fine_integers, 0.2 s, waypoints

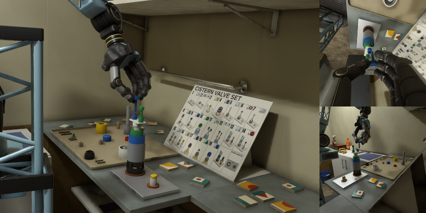R 210 -462 268, -44 -25 -86, 36 -93 8, 17, tips 0 -19 175, 30 13 177, 0 21 179, -30 15 177. Base. Camera -818 -86 447, 89 -41 -19, -40 -91 6
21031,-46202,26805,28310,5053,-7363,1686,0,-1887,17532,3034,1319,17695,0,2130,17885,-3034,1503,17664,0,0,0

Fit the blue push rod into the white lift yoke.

19757,-46585,27008,28268,5049,-7488,197,0,-1292,17313,3034,1388,17693,0,1243,17596,-3034,1508,17660,-7,-4,2
